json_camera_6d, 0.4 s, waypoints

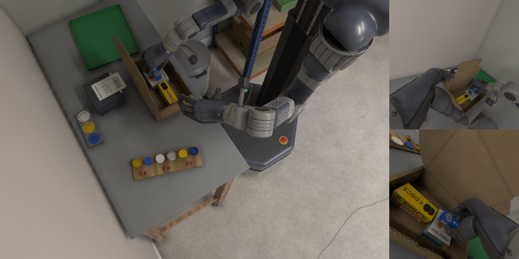R -154 -231 1318, -20 25 95, -83 47 -30, 21, tips 16 29 124, 21 65 125, 4 65 125, -12 64 122, -27 63 110. L 17 -108 1039, -21 -48 85, 97 -21 12, 96, tips 15 12 123, 21 -106 124, 4 -106 125, -13 -107 122, -28 -104 102. Base. Camera 2026, -1 -36 -93
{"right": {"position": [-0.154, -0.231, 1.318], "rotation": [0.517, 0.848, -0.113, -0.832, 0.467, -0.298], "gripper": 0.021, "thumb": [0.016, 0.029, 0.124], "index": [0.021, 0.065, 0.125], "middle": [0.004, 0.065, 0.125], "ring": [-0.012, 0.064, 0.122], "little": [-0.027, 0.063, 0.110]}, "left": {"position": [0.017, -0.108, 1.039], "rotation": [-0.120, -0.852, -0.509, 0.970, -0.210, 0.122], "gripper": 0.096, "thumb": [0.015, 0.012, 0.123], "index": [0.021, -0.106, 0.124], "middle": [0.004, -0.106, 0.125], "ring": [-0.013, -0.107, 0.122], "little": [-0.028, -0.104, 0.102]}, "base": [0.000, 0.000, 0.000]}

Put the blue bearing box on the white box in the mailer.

{"right": {"position": [-0.154, -0.226, 1.334], "rotation": [0.520, 0.847, -0.109, -0.828, 0.469, -0.308], "gripper": 0.019, "thumb": [0.016, 0.029, 0.124], "index": [0.021, 0.066, 0.125], "middle": [0.004, 0.065, 0.125], "ring": [-0.013, 0.065, 0.122], "little": [-0.027, 0.064, 0.110]}, "left": {"position": [0.017, -0.108, 1.039], "rotation": [-0.119, -0.853, -0.509, 0.970, -0.209, 0.123], "gripper": 0.096, "thumb": [0.015, 0.012, 0.123], "index": [0.021, -0.106, 0.124], "middle": [0.004, -0.106, 0.125], "ring": [-0.013, -0.107, 0.122], "little": [-0.028, -0.104, 0.102]}, "base": [0.000, 0.000, 0.000]}
